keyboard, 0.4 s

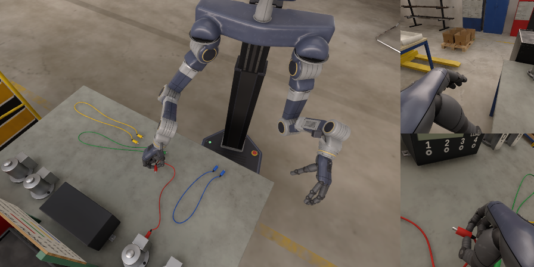R -188 953 468, 21 95 -23, -98 21 -4, 1, tips 17 35 105, 19 57 107, 6 45 63, -10 43 56, -22 42 51. L 374 801 321, -60 77 -21, -16 14 98, 96, tips 15 12 123, 21 -106 124, 4 -106 125, -13 -107 122, -28 -104 102. Base. Camera 1838, 1 82 57, 100 -1 0

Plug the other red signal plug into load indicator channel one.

R> a4 r3 s24 e23 l2 x1
